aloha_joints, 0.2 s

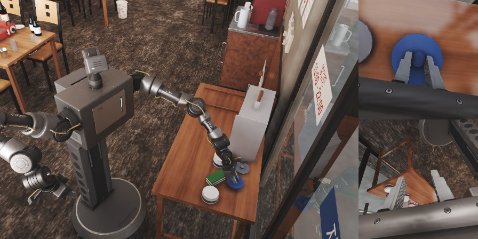R joints 9 134 -21 132 -31 45 -128, 302 -410 389, 0 44 -90, -100 1 1, 46. L joints 78 20 -121 43 -35 -5 -45, 762 344 45, 49 10 -87, 20 -98 0, 24. Torso joints 772. Base. Camera 1003 -757 1411, -39 64 -66, 82 57 7
[1.368, 0.352, -2.111, 0.758, -0.615, -0.085, -0.788, 0.22, 0.165, 2.331, -0.374, 2.299, -0.542, 0.783, -2.235, 0.42, 0.772, 0.000, 0.000, 0.000]

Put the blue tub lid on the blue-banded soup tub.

[1.481, 0.467, -2.063, 1.043, -0.741, -0.230, -0.671, 0.00, 0.168, 2.332, -0.377, 2.301, -0.542, 0.783, -2.236, 0.42, 0.772, 0.000, 0.000, 0.000]
